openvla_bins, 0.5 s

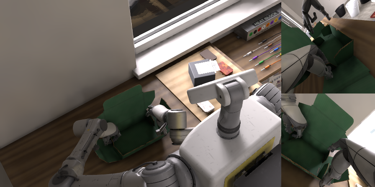R 72 138 1860, -2 52 85, -53 -73 43, 104, tips 9 -10 133, 26 112 135, 7 113 135, -11 44 71. L -136 225 1906, 1 56 83, -85 44 -29, 0, tips 19 -43 121, 20 -57 122, 7 -49 68, -12 -47 60. Base. Camera 2383, -8 -65 -75

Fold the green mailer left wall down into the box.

141 139 145 137 160 174 255 128 128 128 128 128 128 128 128 128 128 128 128 128 128 128 128 128 128 0 128 128 128 128 128 128 128 128 128 128 128 128 128 128 128
